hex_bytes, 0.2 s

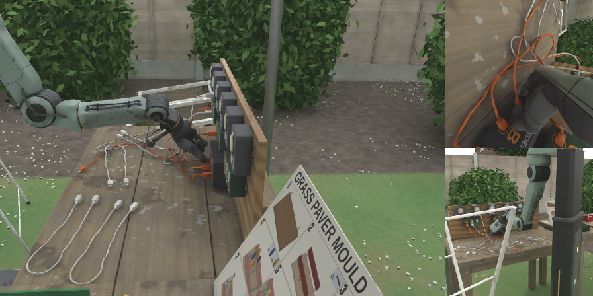R -39 577 1280, 75 64 -17, -9 35 93, 16, tips 22 32 129, 23 81 130, 8 52 89, -13 48 82. Base. Camera 613, 1 38 92, 100 -3 0

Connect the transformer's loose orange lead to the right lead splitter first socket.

831801794800800800DF7800800800800800800800800800800800800800800800
